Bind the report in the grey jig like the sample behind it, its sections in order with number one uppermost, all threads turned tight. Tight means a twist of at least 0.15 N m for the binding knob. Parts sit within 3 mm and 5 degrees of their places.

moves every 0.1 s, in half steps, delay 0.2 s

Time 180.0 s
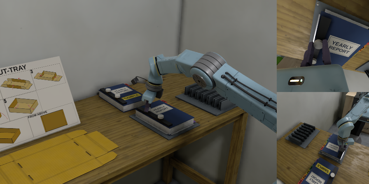C524 R515668580484598506533500595023e560595507

R501502506499486494500
R497500503497470487500
R496500501498454481500
R494500501499442477500
R492498500502430484500
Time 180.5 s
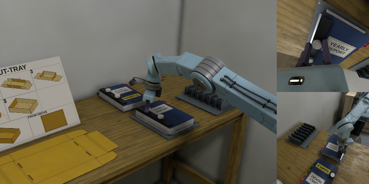C524 R515668581490599502517499599031e560599510

R488500499504412493500
R487500495502400498500
R488502491502396498500
R490500490502396498500
R490498488500396498500
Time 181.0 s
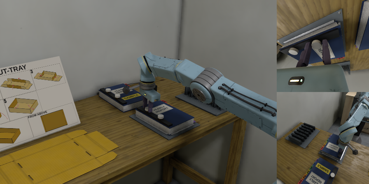C524 R512668580499600501442498581031e562610515

R493500486498400498500
R497502487498398498500
R499500485500396498500
R503500486500394500500
R505500485500394500500
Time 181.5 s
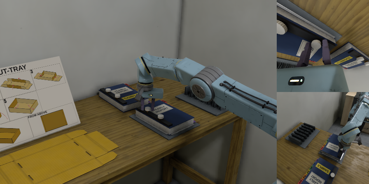C524 R510668577500600500400500507031e561608514

R509498488500394500500
R511500488500392500500
R512500492502390500500
R513498495502390500500
R513500497500390500500
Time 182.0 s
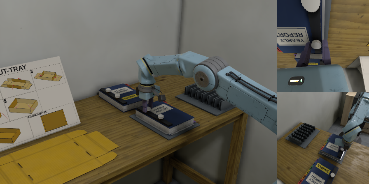C524 R512668573500600499449499414031e563599512

R514500501500394500500
R514500503502394500500
R513500505502394500500
R512500509500398500500
R510500510500398500500
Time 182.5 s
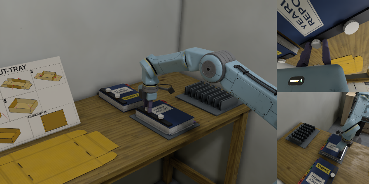C524 R516668573500600500547500412031e568593515

R506500510500410500500
R500500510500430500500
R496500507500454500488
R499500504500478500500
hold
